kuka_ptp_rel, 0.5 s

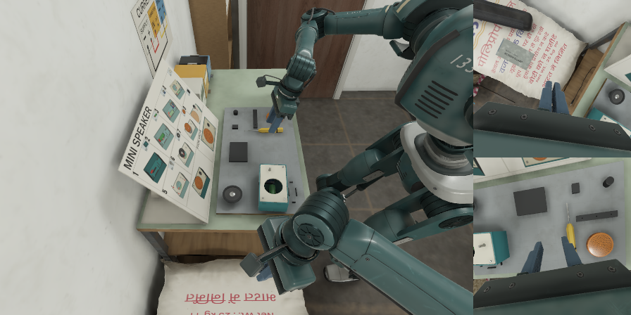R joints 70 37 -81 116 -121 87 71, 443 -100 911, 30 6 -95, 11 -99 -2, 37. L joints 74 70 -72 109 -111 82 56, 488 369 972, 33 10 -94, 31 -95 0, 4. Torso joints 401. Base. Camera 517 496 1489, 5 -62 -78, -100 -4 -3

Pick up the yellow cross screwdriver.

R: PTP_REL {A1 -4.61, A2 5.76, A3 -1.97, A4 -0.31, A5 -6.73, A6 -5.57, A7 -0.43}
L: GRIP(6.9)
